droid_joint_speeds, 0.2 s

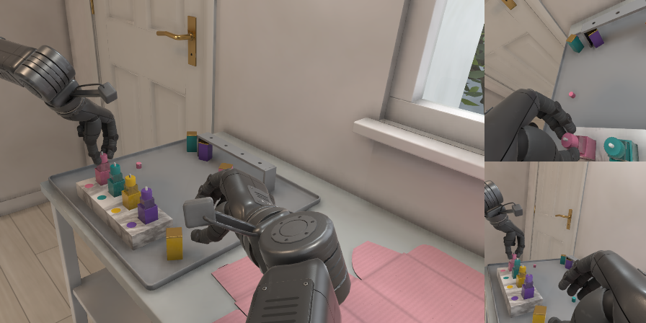R joints 57 78 -54 114 147 -38 -40, 431 -185 158, -9 71 -70, 66 57 50, 36, tips 15 21 124, 21 72 125, 4 72 125, -12 73 122, -28 75 109. L joints 97 47 -88 128 54 -105 110, 458 194 98, 0 0 -100, -84 -55 0, 16, tips 15 -31 125, 24 -62 125, 7 -63 126, -10 -40 66, -22 -39 60. Torso joints 184. Base. Camera 149 -551 472, 62 65 -44, 74 -68 5

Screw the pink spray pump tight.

[-0.02, 0.00, 0.00, -0.01, 0.01, 0.00, -0.02, 0.62, 0.000, 0.000, 0.000, 0.000, 0.000, 0.000, 0.000, 0.000, 0.000, 0.000, 0.000, 0.000, 0.000, 0.000, 0.000, 0.09, -0.07, -0.14, -0.06, 0.08, -0.05, 0.24, 1.00, 0.004, -0.075, -0.024, -0.005, 0.037, -0.010, -0.005, 0.035, -0.014, 0.000, 0.002, -0.012, 0.004, 0.000, -0.015, 0.006, 0.000, 0.000, 0.00]
